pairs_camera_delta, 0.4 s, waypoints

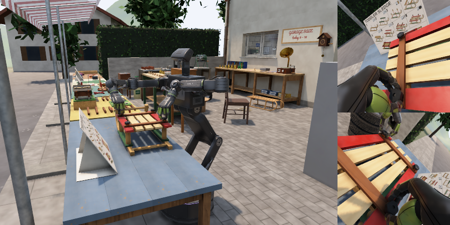R -344 -1 1649, -1 97 25, 58 21 -79, 24, tips 16 27 124, 24 66 125, 6 67 125, -10 40 62, -21 40 56. L -30 32 1506, 0 96 27, 66 -20 73, 24, tips 15 -28 124, 25 -65 126, 6 -68 125, -10 -40 63, -21 -39 57. Base. Camera 592, 0 -97 -25

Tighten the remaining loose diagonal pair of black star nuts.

R: position x=+0 y=+0 z=-1 rotation rx=-0.5 ry=+38.0 rz=+9.8 grip=-15 thumb thumb_x=+4 thumb_y=+36 thumb_z=-15 index index_x=-3 index_y=-20 index_z=-7 middle middle_x=-1 middle_y=-19 middle_z=-8 ring ring_x=+0 ring_y=+1 ring_z=-4 little little_x=+0 little_y=+0 little_z=-3 | L: position x=+0 y=+0 z=+0 rotation rx=-0.2 ry=+29.0 rz=+8.1 grip=-14 thumb thumb_x=+3 thumb_y=-34 thumb_z=-14 index index_x=-4 index_y=+21 index_z=-8 middle middle_x=-1 middle_y=+17 middle_z=-7 ring ring_x=+0 ring_y=+0 ring_z=-5 little little_x=+1 little_y=-1 little_z=-3 | base forward=+0 left=+0 turn_left=+0.0
